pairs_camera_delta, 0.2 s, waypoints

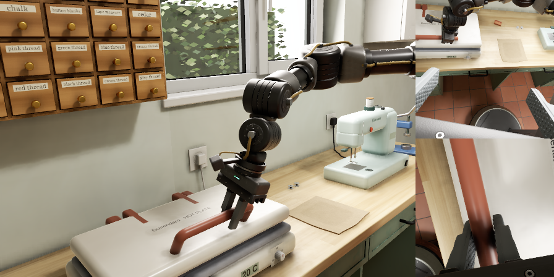R 47 184 754, -31 92 22, -63 -37 68, 22. L 342 -176 401, -23 50 84, 92 -17 35, 110. Camera 521, -5 -97 -23

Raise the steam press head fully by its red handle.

R: position x=+1 y=+0 z=-1 rotation rx=+0.0 ry=+0.0 rz=+0.1 grip=-10 | L: position x=+0 y=+0 z=+0
